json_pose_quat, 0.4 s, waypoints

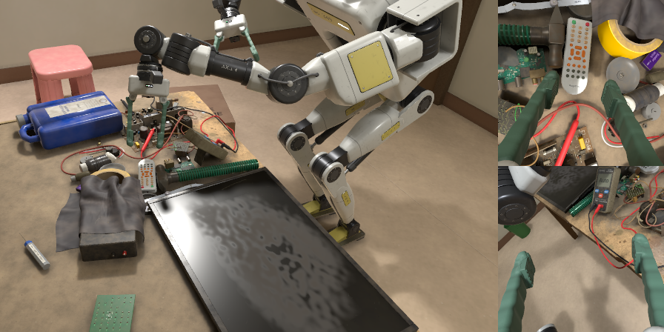R 511 -46 867, 36 83 -43, 80 -51 -32, 124. L 855 126 773, 29 45 -84, 93 -35 13, 56. Camera 1138 1063 1425, -44 -67 -60, -87 50 7
{"right": {"position": [0.511, -0.046, 0.867], "rotation": [0.370, -0.779, -0.328, -0.385], "gripper": 0.124}, "left": {"position": [0.855, 0.126, 0.773], "rotation": [0.103, -0.780, -0.560, -0.261], "gripper": 0.056}}

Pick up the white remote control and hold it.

{"left": {"position": [0.859, 0.138, 0.723], "rotation": [0.126, -0.776, -0.566, -0.250]}}
